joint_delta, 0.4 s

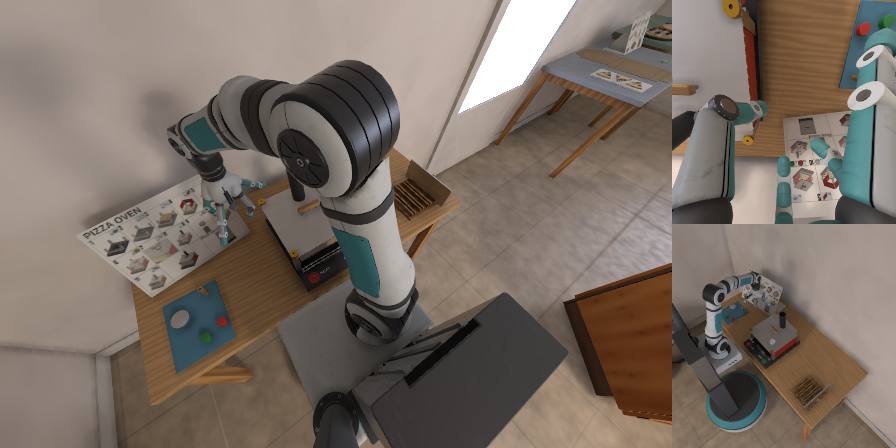R joints -22 13 106 0 62 -18, 515 185 302, 0 0 -100, 77 64 0, 72, tips 0 -44 147, 112 -36 130, 26 36 147, -26 35 146, -112 -36 130. Torso joints 710. Base. Camera 2 150 844, 47 -30 -83, -53 -85 0

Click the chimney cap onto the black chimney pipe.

R385563492504443645499t500500500i501499499m500500500r500500500l499500499 B500500500
